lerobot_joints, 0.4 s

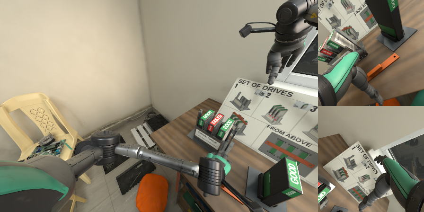R joints 109 25 -76 62 -124 99 -136, 661 -202 331, -16 -18 -97, 94 -32 -9, 96, tips 15 -30 112, 21 124 112, 4 124 114, -13 125 110, -29 121 89. L joints 60 22 -83 119 21 -82 64, 381 -84 28, 0 -1 -100, -89 45 0, 96, tips 15 31 112, 21 -124 112, 4 -125 113, -12 -125 110, -29 -120 89. Torso joints 210. Base. Head 22 28. Camera 158 34 513, 73 33 -60, 37 -93 -6
{"right_j1.pos": 109.4, "right_j2.pos": 24.6, "right_j3.pos": -75.7, "right_j4.pos": 62.1, "right_j5.pos": -123.5, "right_j6.pos": 99.3, "right_j7.pos": -136.2, "right_grip.pos": 100, "right_thumb_x.pos": 15.2, "right_thumb_y.pos": -30.4, "right_thumb_z.pos": 112.2, "right_index_x.pos": 21.0, "right_index_y.pos": 124.1, "right_index_z.pos": 112.3, "right_middle_x.pos": 3.8, "right_middle_y.pos": 124.3, "right_middle_z.pos": 113.7, "right_ring_x.pos": -12.6, "right_ring_y.pos": 124.7, "right_ring_z.pos": 109.6, "right_little_x.pos": -29.2, "right_little_y.pos": 120.5, "right_little_z.pos": 88.7, "left_j1.pos": 60.4, "left_j2.pos": 22.5, "left_j3.pos": -83.3, "left_j4.pos": 118.8, "left_j5.pos": 20.5, "left_j6.pos": -81.8, "left_j7.pos": 64.3, "left_grip.pos": 100, "left_thumb_x.pos": 15.4, "left_thumb_y.pos": 30.5, "left_thumb_z.pos": 111.6, "left_index_x.pos": 21.0, "left_index_y.pos": -123.5, "left_index_z.pos": 112.2, "left_middle_x.pos": 4.2, "left_middle_y.pos": -124.5, "left_middle_z.pos": 113.2, "left_ring_x.pos": -12.5, "left_ring_y.pos": -125.0, "left_ring_z.pos": 109.9, "left_little_x.pos": -29.1, "left_little_y.pos": -120.2, "left_little_z.pos": 89.1, "t1.pos": 209.8, "forward.pos": 0.0, "left.pos": 0.0, "turn_left.pos": 0.0, "pan.pos": 22.0, "tilt.pos": 28.0}

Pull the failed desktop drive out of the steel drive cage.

{"right_j1.pos": 104.3, "right_j2.pos": 22.9, "right_j3.pos": -77.4, "right_j4.pos": 76.0, "right_j5.pos": -123.8, "right_j6.pos": 103.2, "right_j7.pos": -120.3, "right_grip.pos": 100, "right_thumb_x.pos": 15.0, "right_thumb_y.pos": -30.8, "right_thumb_z.pos": 112.5, "right_index_x.pos": 21.0, "right_index_y.pos": 124.2, "right_index_z.pos": 112.2, "right_middle_x.pos": 3.8, "right_middle_y.pos": 124.5, "right_middle_z.pos": 113.6, "right_ring_x.pos": -12.6, "right_ring_y.pos": 124.6, "right_ring_z.pos": 109.7, "right_little_x.pos": -29.1, "right_little_y.pos": 120.8, "right_little_z.pos": 89.2, "left_j1.pos": 64.5, "left_j2.pos": 24.6, "left_j3.pos": -76.1, "left_j4.pos": 126.0, "left_j5.pos": 28.3, "left_j6.pos": -90.8, "left_j7.pos": 63.0, "left_grip.pos": 100, "left_thumb_x.pos": 15.4, "left_thumb_y.pos": 31.3, "left_thumb_z.pos": 112.4, "left_index_x.pos": 20.9, "left_index_y.pos": -123.6, "left_index_z.pos": 112.2, "left_middle_x.pos": 4.3, "left_middle_y.pos": -124.5, "left_middle_z.pos": 113.1, "left_ring_x.pos": -12.4, "left_ring_y.pos": -125.2, "left_ring_z.pos": 109.8, "left_little_x.pos": -28.8, "left_little_y.pos": -120.4, "left_little_z.pos": 89.1, "t1.pos": 209.8, "forward.pos": 0.0, "left.pos": 0.0, "turn_left.pos": 0.0, "pan.pos": 22.0, "tilt.pos": 28.0}
